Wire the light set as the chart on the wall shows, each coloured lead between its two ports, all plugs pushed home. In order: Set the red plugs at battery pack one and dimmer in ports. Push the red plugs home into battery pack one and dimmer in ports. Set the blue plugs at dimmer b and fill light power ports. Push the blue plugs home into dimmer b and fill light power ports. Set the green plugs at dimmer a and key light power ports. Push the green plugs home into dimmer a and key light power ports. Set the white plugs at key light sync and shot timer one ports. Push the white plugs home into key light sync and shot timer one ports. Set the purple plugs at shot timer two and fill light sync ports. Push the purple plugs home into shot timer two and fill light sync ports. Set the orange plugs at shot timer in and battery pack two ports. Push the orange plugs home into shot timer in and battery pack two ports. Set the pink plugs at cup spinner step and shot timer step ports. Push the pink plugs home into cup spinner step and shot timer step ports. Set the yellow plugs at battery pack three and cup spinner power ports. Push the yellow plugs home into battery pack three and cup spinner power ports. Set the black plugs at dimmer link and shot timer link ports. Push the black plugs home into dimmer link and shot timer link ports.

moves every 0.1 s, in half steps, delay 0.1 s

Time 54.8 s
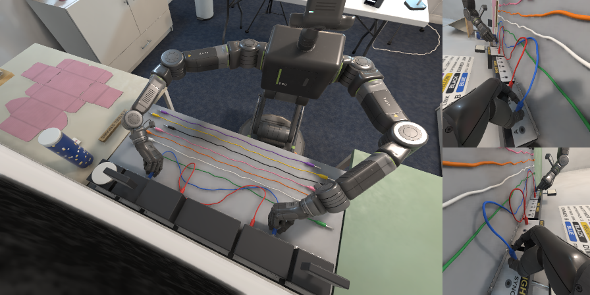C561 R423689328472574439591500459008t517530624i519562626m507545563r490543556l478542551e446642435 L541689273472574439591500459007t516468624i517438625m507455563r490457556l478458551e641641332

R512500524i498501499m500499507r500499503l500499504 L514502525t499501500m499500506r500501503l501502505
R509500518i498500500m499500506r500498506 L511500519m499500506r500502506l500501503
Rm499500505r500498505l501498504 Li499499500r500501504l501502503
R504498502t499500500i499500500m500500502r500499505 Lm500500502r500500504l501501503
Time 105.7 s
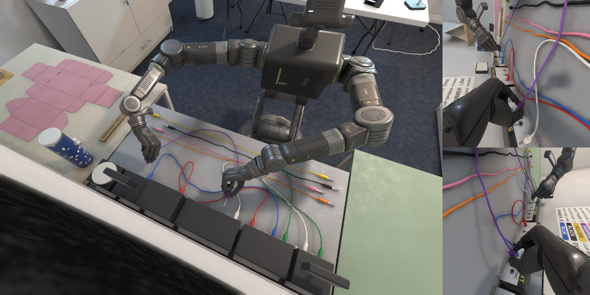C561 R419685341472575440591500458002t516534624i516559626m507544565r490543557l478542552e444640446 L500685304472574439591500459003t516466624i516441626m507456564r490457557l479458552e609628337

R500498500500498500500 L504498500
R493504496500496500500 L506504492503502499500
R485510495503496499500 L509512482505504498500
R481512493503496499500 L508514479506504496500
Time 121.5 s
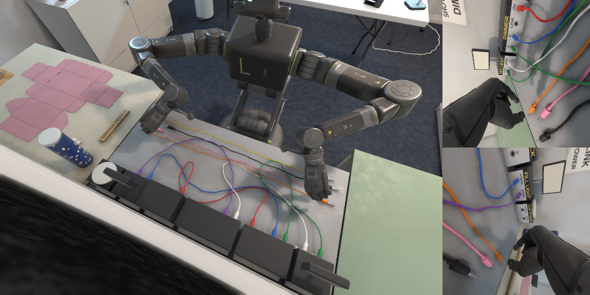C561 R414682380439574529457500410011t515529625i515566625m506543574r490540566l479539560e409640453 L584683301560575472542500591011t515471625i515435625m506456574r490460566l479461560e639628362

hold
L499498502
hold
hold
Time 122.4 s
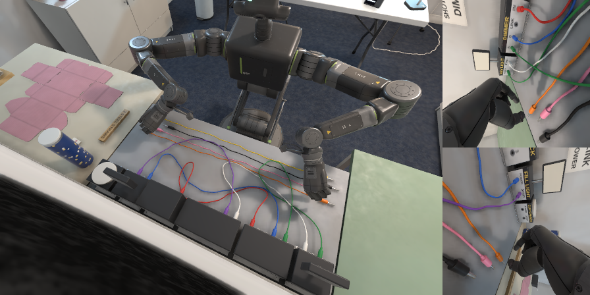C561 R413683380439574529457500410011t515529625i515566625m506543574r490540566l479539560e409640453 L584683302561574472542500591011t515471625i515435625m506456574r490460566l479461560e638628362

R495516506 L510516498
R486536511501498498500 L518534496500498500500
R478546513 L524544492
R474546516 L525544490
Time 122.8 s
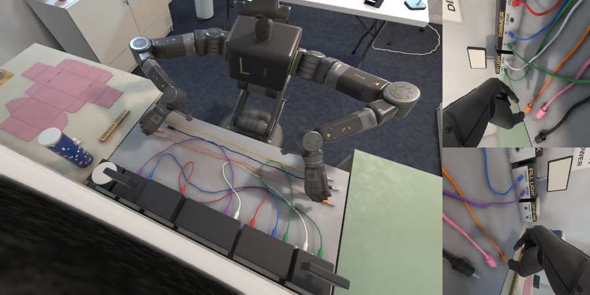C561 R410689381440574529458501409011t515529625i515566625m506543574r490540566l479539560e408642456 L587689300561574473541500591011t515471625i515435625m506456574r490460566l479461560e639631362

R477536515 L522536491
R483524512 L519522494500500500500
R490512506 L510508498
L504502502
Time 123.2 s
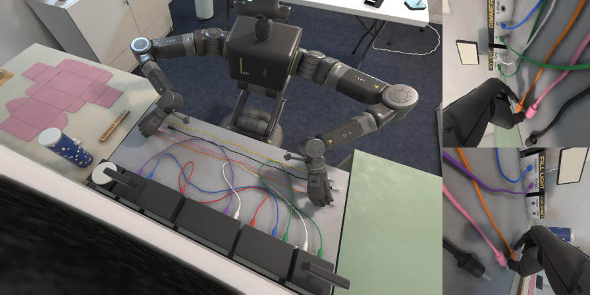C561 R406695383440574528458501409011t515529625i515566625m506543574r490540566l479539560e407645460 L591695299561574473541500591011t515471625i515435625m506456574r490460566l479461560e641633363

hold
hold
Rt500504500i500497500 Lt500496500i500504500
Rt500505500i500496500 Lt501494500i501505500
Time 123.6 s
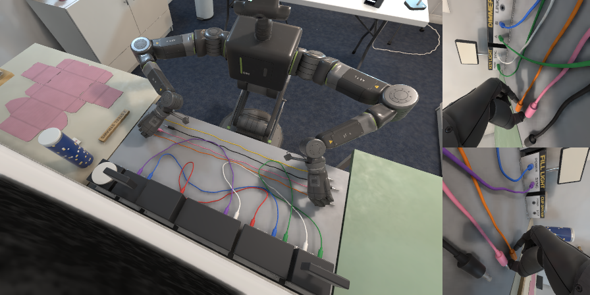C561 R406695383440574528458501409010t514529625i515565625m506543574r490540566l479539560e407645460 L591695299561574473541500591010t515471625i515435626m506456574r490460566l479461560e641633363

Rt501506500i501495500 Lt501494500i501506500
Rt501505500i501495500 Lt501494500i501506500
Rt501505500i501494500 Lt500494500i501506500
Rt500505500i501494500 Lt500496498i500505498
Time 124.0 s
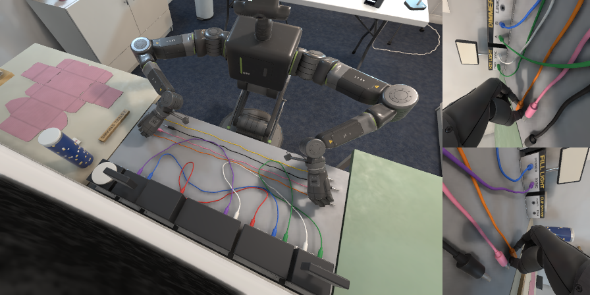C561 R406695383439574528458500409002t515535625i515562626m506543574r490540566l479539560e407645460 L591695299561574473541500591002t515465625i516440627m506456574r490460566l479461560e641633363

Rt500503499i500495499 Lt501491496i502510496m500500497r500500498l500500498
Rt501508497i502491497m500500498r500500499l500500499 Lt501487495i502513495r500500497
Rt502513495i503486495m500500497r500500497l501500497 Lt501492497i501508497m500500497r500500497l501500497
Rt502515494i503485494m500500497 Lt501491497i502509497m500500497r500500497
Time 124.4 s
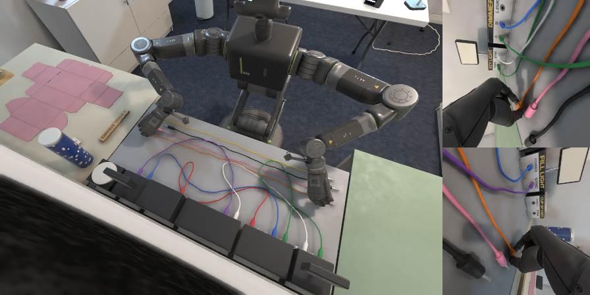C561 R406695383439574528458500409000t515537624i516561626m506544573r490540564l479539558e407645460 L591695299561574473541500591001t515464624i516441625m507456572r490460563l479461557e641633363

R504498502i502484494m500500497r500500497l501500497 L496496503t501494498i501507498m500500497r500500497l501499497
R516486495500498500500t501514495m500500497r500500497l501500497 L482484509m500500497r500500497
R531468484500494500500m500500497e505484478 L464468513500504500500m500500497r500500497l500500498
R536450469500484500500t501510497i502488496m500500497r500501497l500500498e505474473 L444450512500514500500m500500497r500499498l500500498
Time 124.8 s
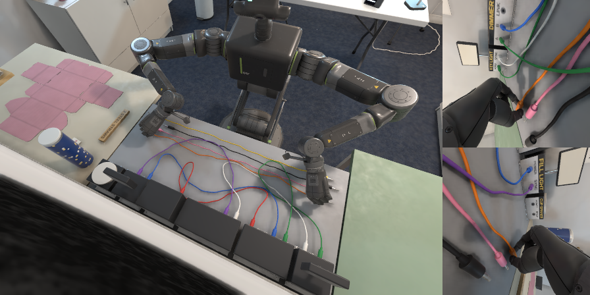C561 R409692381439574527460500408000t515537624i515560626m506544569r490540560l479539555e408644458 L587692300561574472542500591002t515465624i516441626m507456568r490460560l479460554e639632362

R537438458500476500500t501506499i501492498m500500497l500500498 L433440509500524500500m500500497
R533434452500468500500m500500497r500501498l500501498 L426438505500530500500l500499499
R533432449498464499500m500501498r500501499l500501499 L421434505499532502500r499499499
R532442454498464499500t501509497l500501500 L419442508500534500500
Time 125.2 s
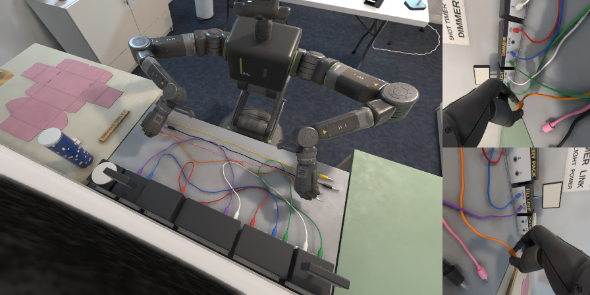C561 R417679371434574513481500402001t515536625i515560626m506544565r490541558l479540553e409638454 L571680301554574460560500580002t515465624i516441626m507456565r490459558l479459553e635627359

R535450457498464499500t502511496i502491497m500500499r500501499l500501499 L419448510500536500500e473472491
R535464462500466500500t502512496i502489496m500500498 L422462512500536500500e473476491
R538474465500466500500t502513496i502487496r500501498l500501499 L422470517499536502500e475480492
R540484469500464500500t502514495i502486495l500501499 L424482522499536502500
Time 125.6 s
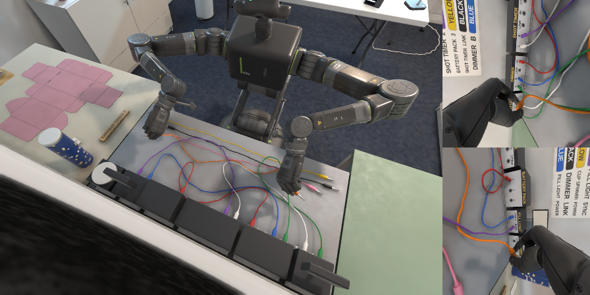C561 R425671361433574496507500400001t515537624i516560626m507545564r490542557l478541552e409635452 L553671302541574447579500561002t515465624i516441625m507456565r490458558l478459553e629622357

R540492471498464499500t502512496i502488496 L427490524500536500500
R541494472498464499500t502511497i502489497 L428494526500538500500
R542498474500464500500t501509497i501491497 L428496526499536502500
R540498473500464500500t501508498i500492498e503496495 L428498526499536502500e472494493
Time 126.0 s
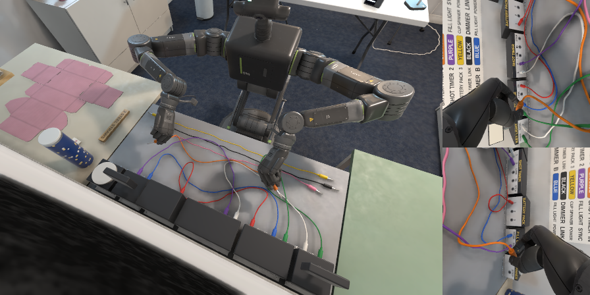C561 R434670354437574478534500406001t515537624i516560626m507545563r490543556l478542551e410636451 L536670307526574438593500538002t515465624i516441625m507456565r490458558l478459553e624621355

R540498473498466499500r500500501 L428498526502538501500
R540498475498466499500t502510497i502490497 L428498526502538501500
R540500473500464500500t501508497i501491497 L428500526500536500500t501491498i502509497m500500499r500499499l500499499
R538502470500464500500m500500501l501500501 L427504521499536502500t501490497i502510496
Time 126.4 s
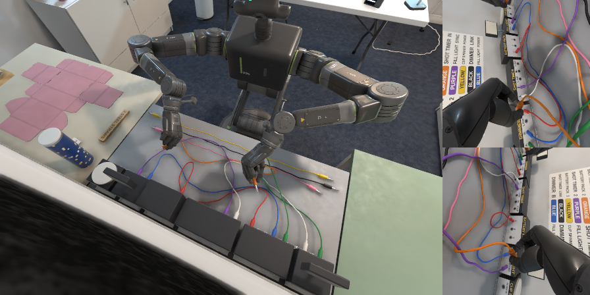C561 R443670347445574462557500418001t515536624i516560626m507545563r490543557l478542551e410635449 L519670312508574434599499511002t515465624i516441625m507456565r490458558l478459552e617620352

R535508466500464500500t501510497i501490497 L426508518499536502500t501488497i502511496m500499498r500499498e457498487
R534518459500464500500t502512497i502489497m500501500r499500499 L422518512500538500500t501487496i501512496l500500499
R532524455499466497500t502513496i502488496m500500499l500500499 L420524507500536500500t502485495i502513495
R527534451499466497500t502514495i502486495m500500499 L422536499502534501500
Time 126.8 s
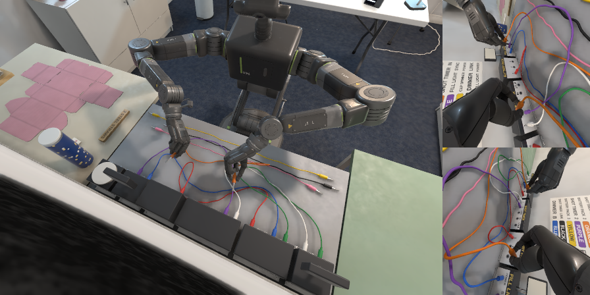C561 R451674338457575449577500436001t515537624i516560626m507545563r490543556l478542551e412637443 L501674314490574434599499483002t515465624i516441625m507455563r490457556l478458551e606620349

R524538449500466500500t502515495i502485495r500501499 L427538494501532503500t502486495
R519538454499472502500 L437536492499528502500
R515530461497476501500t503515495 L447532493499522502500
R513524471498482499500 L462522496499516502500e458516494
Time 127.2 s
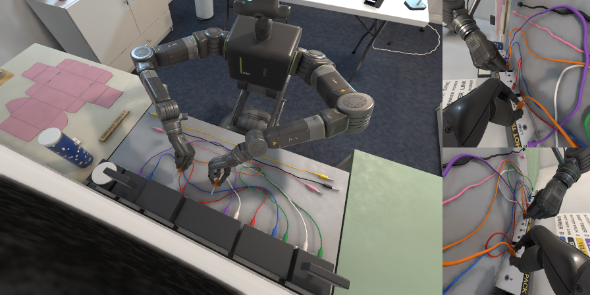C561 R455682327469574441589500454001t515537624i515560626m507545563r490543556l478542551e415641436 L486682312476575438593500464002t515464624i516441625m507455563r490457556l478458551e594625346

R510514480500488500500t502510497i502489497 L474514498499512502500
R506506492t501507498i501493498e506502488 L488506501t502491497i501509497
Rm500500501r500499501l500500501e503496495 L499502502500502500500t502494499i500506499
Rm500500502 Lm500501501r500500501l501500501
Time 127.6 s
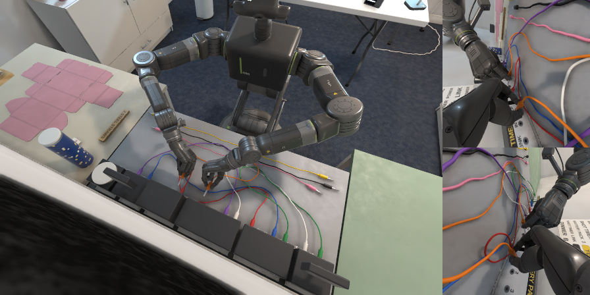C561 R456685324472575439591500458001t515536625i515560626m507545563r490543556l478542551e416642433 L482685312472574439591500458002t515465624i516441625m507455563r490457556l478458551e590627346

R501496503498500499500r500499502
Lm500500502r500500501
hold
Rl501499501
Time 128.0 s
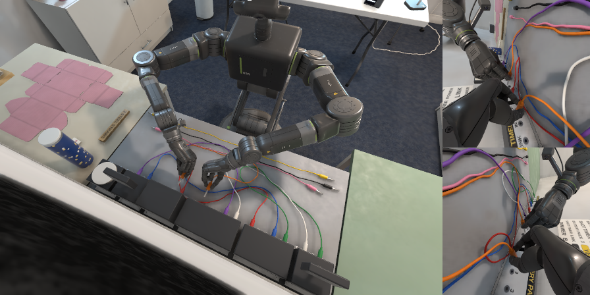C561 R456685324473574439591499458001t515536625i515560626m507545565r490542558l478542552e416642433 L482685312472574439591500458002t516465625i516441626m507455564r490457557l478458552e590627346

hold
L503496504
L504496505
hold
hold
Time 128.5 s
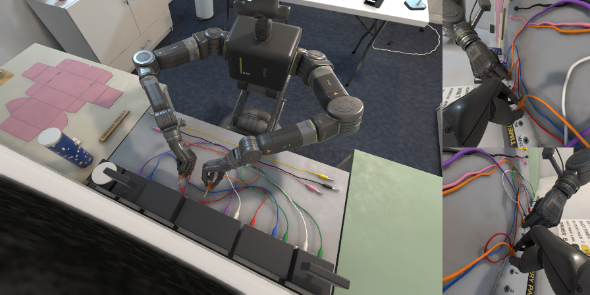C561 R456685324473574439591499458001t515536625i515560626m507545565r490542558l478541553e416642433 L483684312472574439591500458002t516465625i516441626m507455565r490457557l478458552e591627346

R500498500 L503500499
R490506497502500501500 L505506491
R482512495 L509514482500502500500
R479514496 L510514480
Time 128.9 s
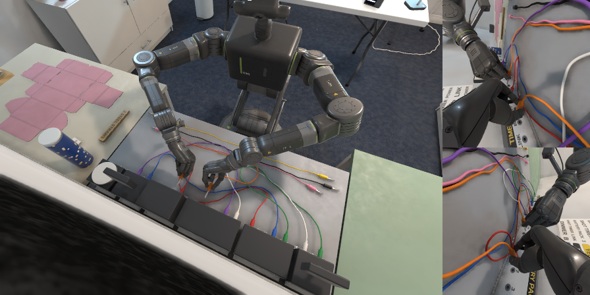C561 R454686324472575439591500458001t515536625i515560626m507545565r490542558l478541553e416643433 L483686310472574439591500458002t516465625i516441626m507455565r490457557l478458552e591629346

R481512497501500498500 L508512484503502499500
R487506498 L505508489t500494498r500500501l500501501
R492502498 L504506493500502500500
R497500496 L501500494
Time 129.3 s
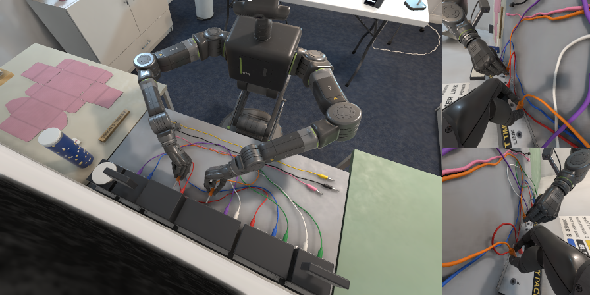C561 R451688323473575440591499458001t515536625i515560626m507545565r490542558l478541553e416645433 L484689307471575441590500457002t515465625i516441626m507455565r490458558l478459553e592633345

R496500494 L498498495
R496498491 L495496493
R496496489 L496496491
R498496490 L496498489
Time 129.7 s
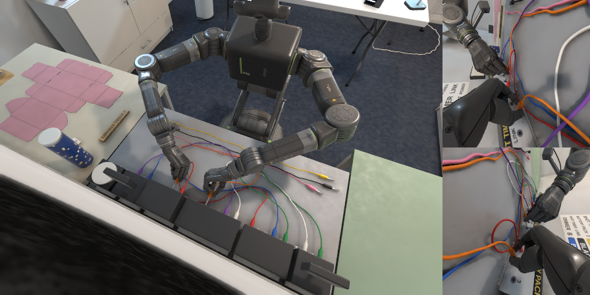C561 R450689320473575440591499458001t515536625i515560626m507545565r490542558l478541553e417646431 L483689305471575441590500456002t515465625i516441626m507455565r490458558l478459553e591634345

R496496489 L496498489
R496498489 L496498491
R496498491 L496496491
hold
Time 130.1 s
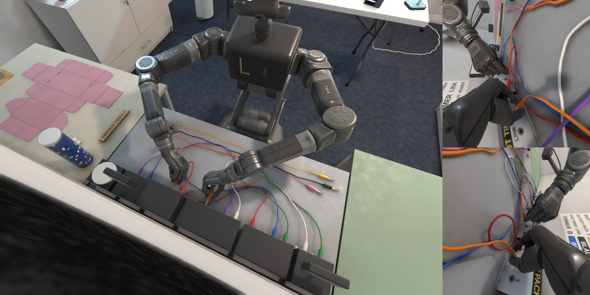C561 R448689318473575440591499458001t515536625i515560626m507545565r490542558l478541553e418647430 L482689302471575441590500456002t515465625i516441626m507455565r490458558l478459553e589636344

R500496500 L500498500
R502496501
hold
hold
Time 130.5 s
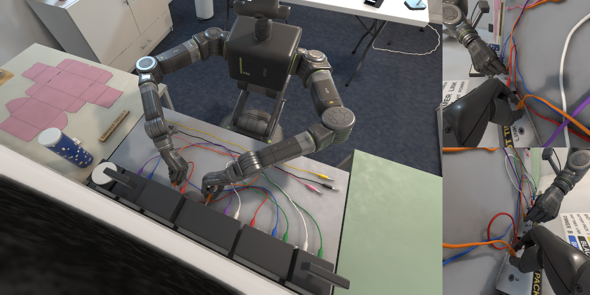C561 R448689318473575440591499458001t515536625i515560626m507545565r490542558l478541553e418647429 L482689302471575441590500456002t515465625i516441626m507455565r490458558l478459553e589637344

hold
hold
R504496502
hold
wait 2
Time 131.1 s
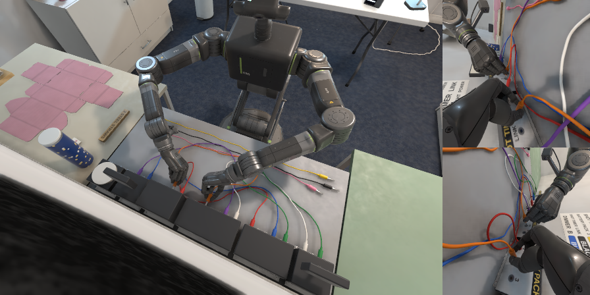C561 R449688318473575440591499458001t515536625i515560626m507545565r490542558l478541553e418647429 L482689302471575441590500456002t515465625i516441626m507455565r490458558l478459553e589637344

R501498498t502511497i502488496 L501496498t501489496i502510496r500500499
R498498495t502512496i502487495m500500499r500501499l500501499 L498496495t501488496i502511496m500500499l501499499
R497498492r500501498 L496498494t501487496i502512496r500500498
R496498491t501513496i502488496 L497498492m500500498r500499498l500499499
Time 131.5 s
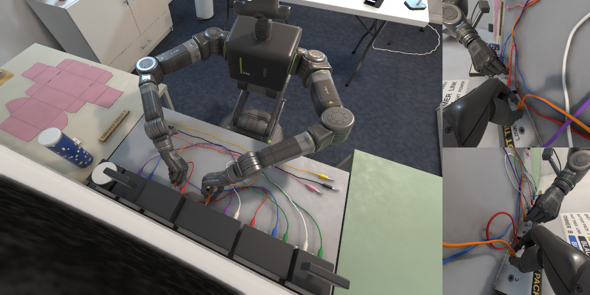C561 R448689316473575440591499459001t516536625i516559625m507545564r490543557l478542552e419647428 L482689301471575441590500456002t516465624i516441625m507455564r490458557l479459552e588637344

R494498490t500514495i502487496m500500499l500500499 L496498489t501485495i502515495l500500499
R494498490t500517494i503485495 L496498487t501483494i503517493
R494498490t500519493i503482493 Lt500480493i503519492
Rt500521492i503479492 L499498493t501478492i504522491
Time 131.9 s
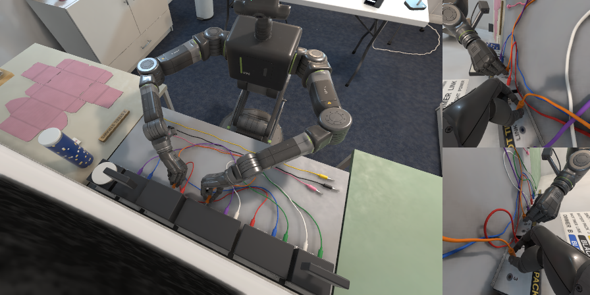C561 R447689315473575440591499459000t517537625i516559626m507545563r490543556l478542551e420648427 L481689299471575441590500456001t516464624i516442625m507455563r490457556l478458551e587639344

Rt501523490i504477490 Lt501475490i504523490
Rt501526489i505475489 Li505525489
Rt501520492i504481492 Lt501481493i504519493
R500498500t500507498i501493498 Lt500494498i501507498
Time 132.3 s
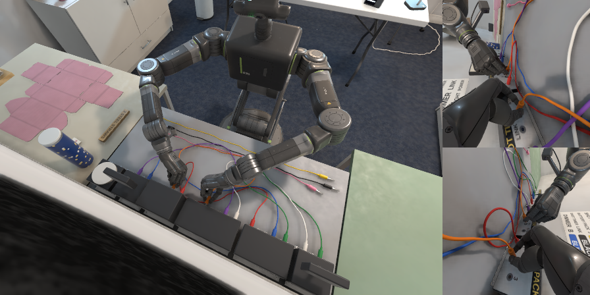C561 R448688315473575440591499459000t517537624i516559625m507545563r490543556l478542551e420648427 L481689299471575441590500456001t516464624i517442626m507455563r490457556l478458551e586639344

R502498501t500499500i499500500 L502498501t500501500i499500500
R503498504t500498500i499501500 Lt499502500i498499499
Rt500498500i500502500 L503498504500500500500t500502500i499499499
R503498504t500498500i500502500 L504498505t500502500i499498500
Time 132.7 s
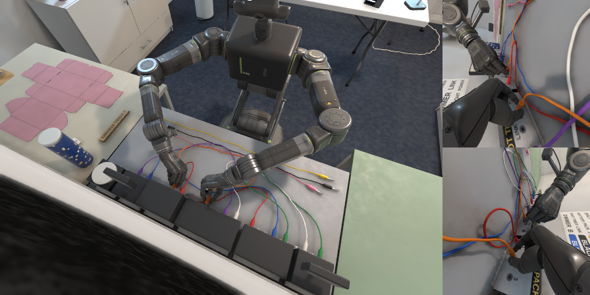C561 R448688315473575440591499458004t517534625i516561626m507545563r490543556l478542551e420648427 L481689299471575441590500456004t516466624i516439625m507455563r490457556l478458551e587638344

R505498507t500497500i499504500 L506498510t500503500i499497500e500490500
R508498515e495492506 L508498515498498499500e504484502
R511500522499500502500t500497500i500501500m500500502r500499502l500499501 L509498522t500502500m500500501r500501501l500500501e508482502
R512502524t499498500m500500504r500499504l501497503 L511502526497498501500m500501505r500502503l500500503
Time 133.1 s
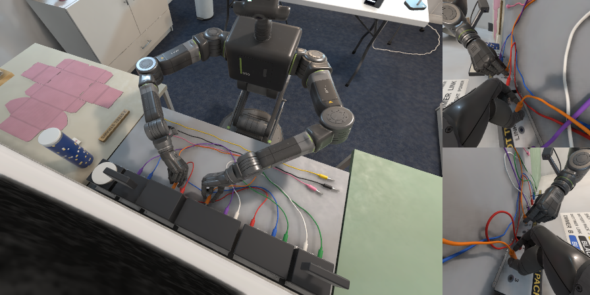C561 R449689317473575440591500458009t516531625i515564626m507545563r490542557l478541551e418646429 L482689302472575440590500457009t516469624i515436625m507455563r490457556l478458551e588635345

R513502522499500502500m500499504l501498505 L512502524499496502500t499501500m500501504r500501503l500501503
R508500515m500499507r500499506 L508500515m499501507r500501506l501502505
Rm499500504 L504498506500500500500m499500504l500501503
Rm499501504r500499504l500500502 Lm500499504l500500503
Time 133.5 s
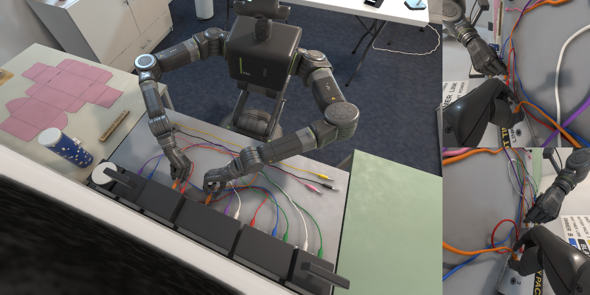C561 R450689321472574439591500458009t516530625i516564626m507544570r490541563l478539556e417646431 L484690305472574439591500459009t515470624i515436625m506457570r490459562l478460556e590632345

Rm500500502r500500502 Lm500500502r500500502l500500502
Rt499504500i500496500m500499503r500500502l501500503 Lt500497500i500503500m500500504r500501503l501501503
R502498501t499506500i500494500 Lt500495500i501505500
Rt499506500i500494500m500500502 Lt500495500
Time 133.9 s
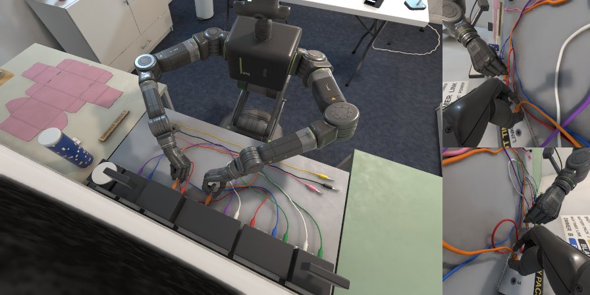C561 R450689320472575439591500458004t515533625i516561626m506543573r490541566l479539559e417646431 L484690305472574439591500458005t515468624i516438625m506457574r490460566l479461559e590632345

R501498498t500506500i501493500l500500501 L500498500t500495500i501505500
Rt500506500i501493500 Lt500495500i500505500
R500498500t500506499i501493499 L500498500t500495500i500505500
R498496499i501494498 L498498499t500495500i500505500
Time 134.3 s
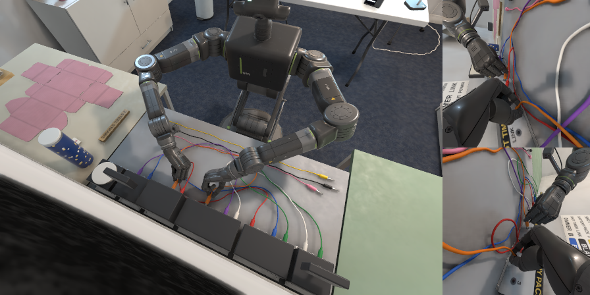C561 R450690320472575439591500458000t515537625i516555627m506543574r490541566l479539560e417646431 L484690305472574439591500458000t515462625i516443626m506456575r490460566l479461560e590632345

R496498494t501513496i502486496m500500497r500500498l500500498 L498498495t500497499i501503499
R496498489t502518493i503482493r500500497l501500497 L496498489t501490497i502510497m500500498r500500498l500500498
R494498486497500501500i503482493m500500497r500500497 L495498484t501485495i503516495m500500497r500500497
R490498479m500500497r500500497l501501497 L492498480t500483494i502518494m500500497r500500497l501500497
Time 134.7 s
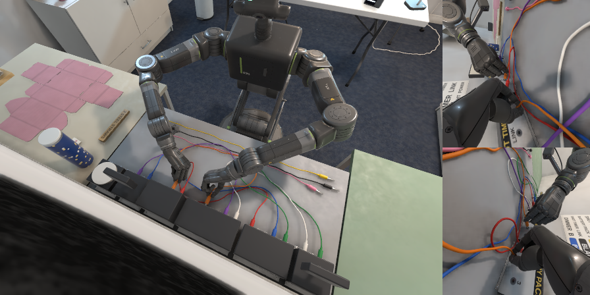C561 R450690319472575439591500459000t517538625i517554626m506544571r490540563l479539557e418647430 L483690304472575440591500458000t517461625i517445626m506456573r490460564l479461558e589634345

R488498476m500500497r500500497 L492498476i502517493m500500497r500500497
R485498472t499518494m500500497r500500497l500500498 L492500467t499483494m500500497r500500497l501499497
R482498469m500500497r500500497l500500498 L489500463m500500497r500500497
R487502473 L490498461
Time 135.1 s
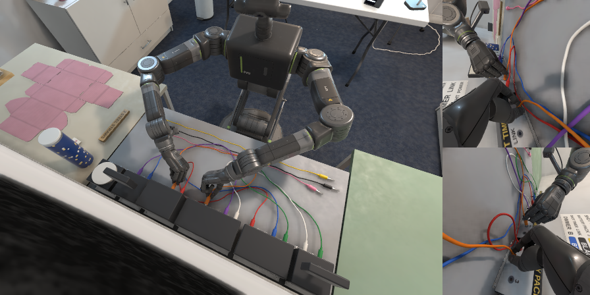C561 R449689316473575439591500459000t518537625i518553626m506544568r490540560l479540554e420648427 L482689302472575440591500458000t519462625i518447626m506456569r490460561l479460555e587637345

R486500475m500500497r500501497l500501498 L490502470m500500497r500499497l500500498
R483500471 L492500471
Rm500500497l500501498 L491500469m500500497l500500498
Rm500501498r499501499 Lm500500497r499499498l500499498
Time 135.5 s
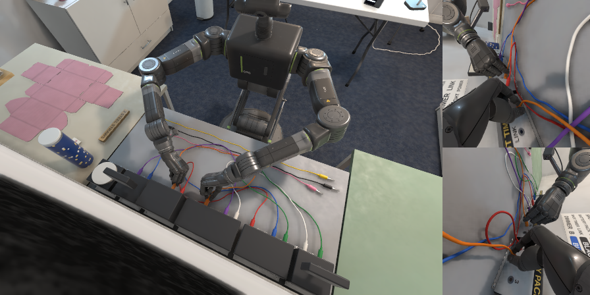C561 R449689316473575440591500459000t520537625i519552626m506544564r490541557l479541552e421648426 L481689301472575440591500458000t520462625i519447625m506456566r491459558l479460553e585639345

R486500479 L497500476
R488500487 L499502484
R493500492r500501499l500501500 L501500489m500499499r500498499l500499499
R494500495 L504500493e506486501
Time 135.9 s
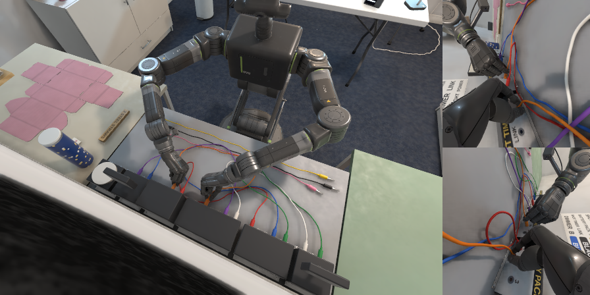C561 R449689316473575440591500459000t519537625i518552626m506545563r490542557l478541551e420648427 L481690301472575440591500458000t519462625i518447626m506456563r490458556l478459551e586638344

R494500495
hold
L500498491
hold
R495498493 L501498494
R498498499t498512496i500490496m500500502r500499502l500499501 L504498500t498489496i500510496m500500502r500501502l500501501
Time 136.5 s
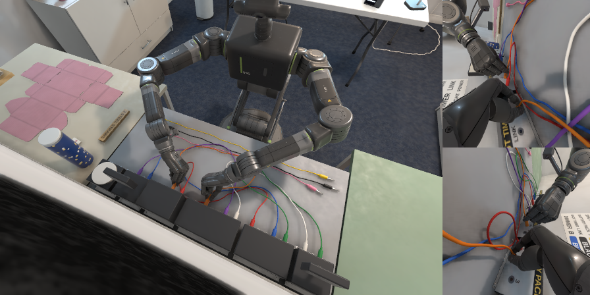C561 R449689316472575439591500459000t518538625i518553626m506545563r490543556l478542551e420648428 L481690301472575440591500458000t518461625i518447626m506455563r490457556l478458551e587636345

R503494508t498500498i499502499m500499507r500499504l501499503e494488508 L508494506t497501498i498498499m500500506r500501504l501502505
R506478519t497492499i498511499m500499508r500500506l501498507 L511480514t497510500i498490500m500503509r500502508l501502508
R510460530500504500500t498490499i498512499m500500506r500499504l501498506 L517464524500498500500t498511500i498490500m500501505r500501505
R510444546500512500500t499491500m500501503r500500502 L531448532499492502500t499509500i498491499m500500502
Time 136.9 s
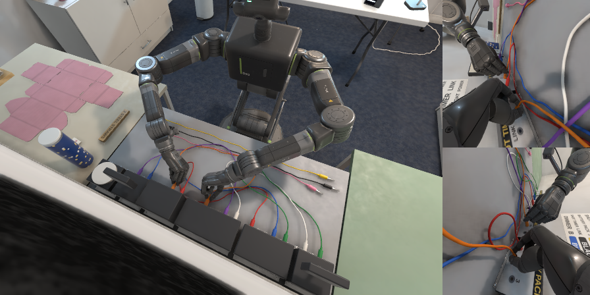C561 R449687318472574439591500458002t515534624i516559625m506544570r490542561l479540556e417644431 L483688302472575439591500459003t515466624i516440626m506457570r490459562l479461557e590631345

R507444557500522500500t500496500i499504500m500500502r500500502l500500502 L545450534500486500500t500503500i499496500m500500502r500500502l500500502e537436515
R496456556500530500500m500500502r500500502l500500502 L559458525500480500500i500499500m500500502e540436518
R488472550500534500500t500501500r500500502 L571468516500472500500m500500502r500500502
R486482545500536500500m500500501 L575478511501468498500m500499502r500501501
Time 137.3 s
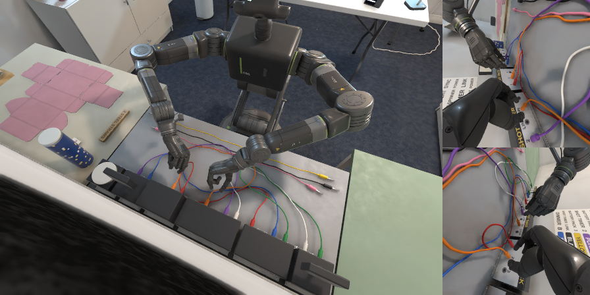C561 R448677330461574445582500443012t515528624i515566625m507544573r490541564l479539559e413636440 L493678308480574436595500470012t515472625i515434625m506457573r490459565l479461560e600618349

R486488545501536498500r500499501 L574486509503468499500r500501501
R485490544501536498500r500499501 L572488508500468500500
R484494546500536500500 L572492508500468500500
R485498546500536500500 L574496509500468500500
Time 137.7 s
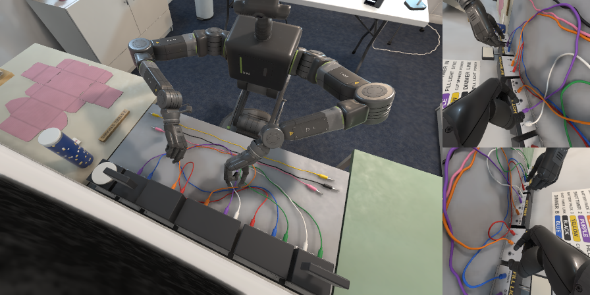C561 R444675340449574457564500423011t515529624i515566625m507544574r490540565l479539560e411635445 L510675310495574433600500493012t515472625i515434625m507456574r490460566l479461560e612619351

R484500546500538500500i500499500 L574498509500468500500e543506513
R484500546502538501500e498494504 L572500508500468500500e538502513
R485498544500536500500e501490503 L573500506500468500500e537504516
R485496544499536502500 L575500507501468498500
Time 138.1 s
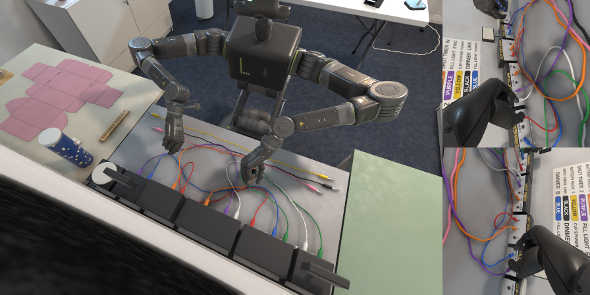C561 R440675350439574473541500409011t515529624i515565625m507544574r490540566l479539560e411635447 L526675312511574434599501517012t515472625i515434625m507456574r490460566l479461560e622620355

R484500546500536500500 L574500509501468498500
R482502545502536501500 L572500508500468500500
R482500545502536501500 L573500506500468500500
R484500546500536500500 L573500506501468498500
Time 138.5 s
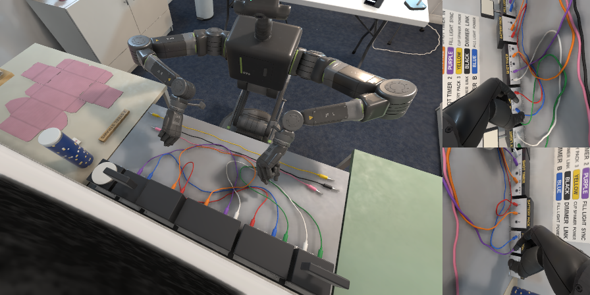C561 R436676360434574490515500401011t515529624i515565625m507544574r490540566l479539560e411635447 L543676313526574439592501540012t515472625i515434625m507456574r490460566l479461560e631622358

R482500545500536500500 L572502508501468498500e529500517
R482502545502536501500 L572504508501468498500
R482506545502536501500 L572506505498468499500
R483512543500534500500e503498495 L570512504498470499500
